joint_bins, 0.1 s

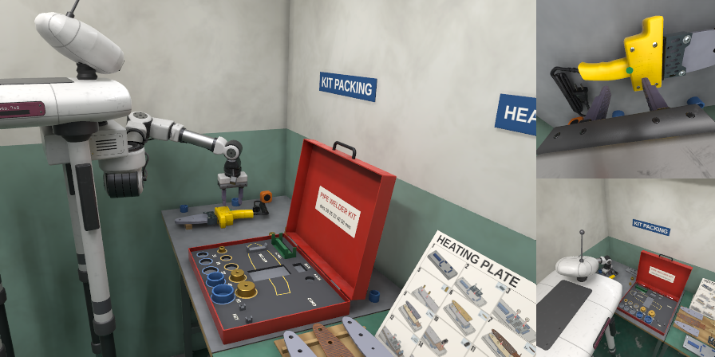R joints -73 107 100 112 84 77 64, 684 169 76, 2 12 -99, -98 20 0, 55. Torso joints 587. Base. Camera -6 -1250 676, 49 82 -30, 86 -51 1

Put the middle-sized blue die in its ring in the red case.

131 127 132 114 130 129 129 127 128 128 128 128
